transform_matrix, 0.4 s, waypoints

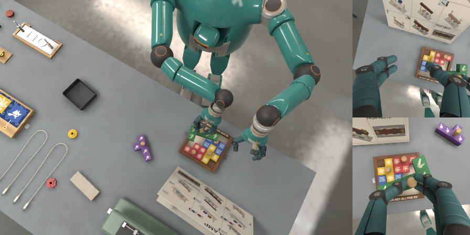R 566 58 161, 37 -19 -91, -37 -93 4, 11, tips 0 -15 145, 12 13 146, -12 13 147. L 642 239 277, 38 0 -92, -11 -99 -5, 59, tips 0 39 145, 12 -38 146, -12 -38 146. Base. Camera 846 4 1283, -27 -6 -96, -23 97 0
right matrix: 0.851 -0.371 0.370 0.566 -0.322 -0.927 -0.190 0.058 0.414 0.043 -0.909 0.161; gripper: 0.011; thumb: 0.000 -0.015 0.145; index: 0.012 0.013 0.146; middle: -0.012 0.013 0.147
left matrix: 0.919 -0.107 0.381 0.642 -0.116 -0.993 0.002 0.239 0.378 -0.046 -0.925 0.277; gripper: 0.059; thumb: 0.000 0.039 0.145; index: 0.012 -0.038 0.146; middle: -0.012 -0.038 0.146
base: 0.000 0.000 0.000

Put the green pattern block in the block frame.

right matrix: 0.764 -0.570 0.303 0.532 -0.504 -0.820 -0.272 0.124 0.404 0.055 -0.913 0.111; gripper: 0.000; thumb: 0.000 0.012 0.131; index: 0.012 -0.011 0.133; middle: -0.012 -0.011 0.135
left matrix: 0.918 -0.107 0.381 0.642 -0.116 -0.993 0.001 0.239 0.379 -0.045 -0.925 0.277; gripper: 0.060; middle: -0.012 -0.038 0.147
